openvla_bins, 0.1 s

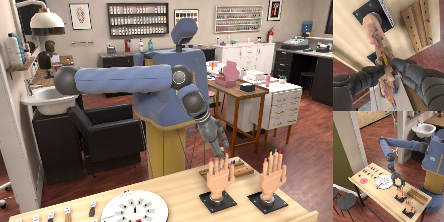R 223 160 978, 49 74 46, 15 -59 79, 20, tips 0 -17 176, 15 13 179, -15 38 178. Base. Camera 767, -2 -93 -36

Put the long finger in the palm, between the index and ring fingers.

128 128 128 128 128 128 9 128 128 128 128 128 128 128 128 128 128 128 128
